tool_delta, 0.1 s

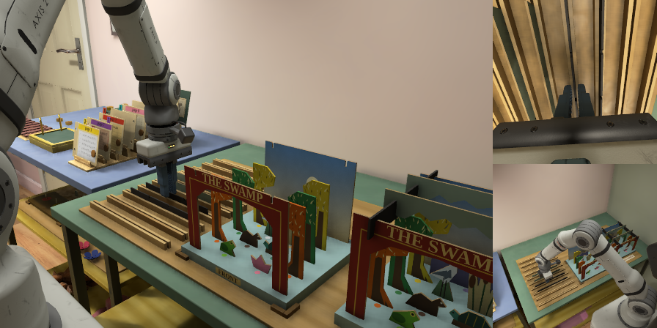R -177 371 861, 0 100 1, -68 1 -73, 9. Base. Camera 411, 0 34 94, 100 1 0

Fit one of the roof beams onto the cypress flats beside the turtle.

R500500500500500500491
